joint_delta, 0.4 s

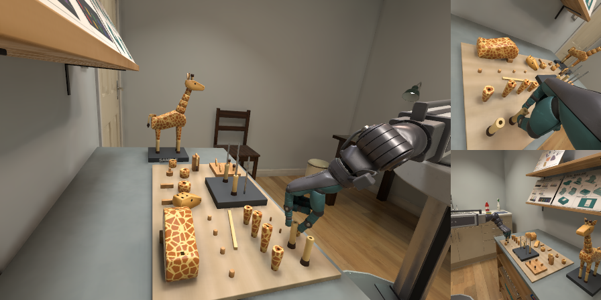R joints -38 86 48 -35 -69 77, 578 299 71, 5 8 -100, 87 -49 1, 0, tips 15 36 121, 16 63 122, 7 34 82, -8 30 74, -18 31 66. Torso joints 609. Camera 732 745 354, 4 -96 -28, -99 -7 10

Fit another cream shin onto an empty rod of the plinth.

R500510500502492495501t500506499i501495499m500499494r500499495l501500497
